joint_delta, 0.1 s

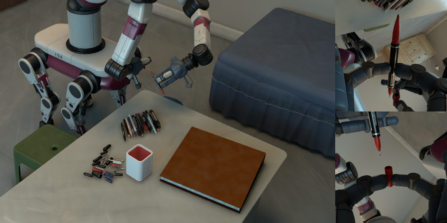R joints 142 -4 -20 118 -97 85 -148, 471 -123 219, -12 91 -40, -68 -37 -63, 3, tips 0 -13 128, 23 78 145, 0 7 130, -23 79 145. L joints 94 8 97 64 119 73 -43, 545 -120 158, -59 -59 -55, 30 -79 53, 3, tips 0 13 128, 23 -84 143, 0 -8 131, -23 -88 140. Torso joints 23. Camera 1419 -1467 1240, -41 68 -61, 83 55 6

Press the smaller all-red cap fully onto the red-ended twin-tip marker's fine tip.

R499499519494498510493497t500506497i500501499m500490494r500500500 L488506508509513494507497t500494497i500495496m500510494r500500500
